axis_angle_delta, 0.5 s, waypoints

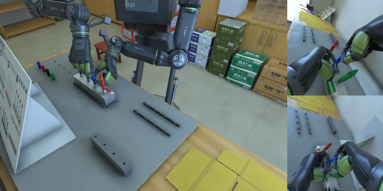R 468 -85 941, -4 3 -100, 94 34 -2, 1, tips 17 35 107, 19 56 109, 7 45 63, -10 43 56, -22 42 51. L 469 -84 898, 78 -48 -39, -53 -85 0, 0, tips 18 -36 107, 19 -57 109, 7 -45 63, -11 -43 56, -22 -41 51. Base. Camera 981 315 1361, -71 -26 -66, -32 95 -3

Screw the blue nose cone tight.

right position: -0.1 -0.1 -0.1; rotation: -0.07 0.06 -1.00 13.7; gripper: 0.0; thumb: 0.5 2.5 -1.9; index: 0.7 -2.7 -2.5; middle: 0.0 0.0 0.0; ring: 0.0 0.0 0.0; little: 0.0 0.0 0.0
left position: 0.1 -0.1 0.0; rotation: -0.43 0.62 0.66 0.1; gripper: 0.0; thumb: 0.4 -2.7 -2.1; index: 0.6 2.6 -2.2; middle: 0.0 0.0 0.0; ring: 0.0 0.0 0.0; little: 0.1 0.0 0.1
base: 0.0 0.0 0.0
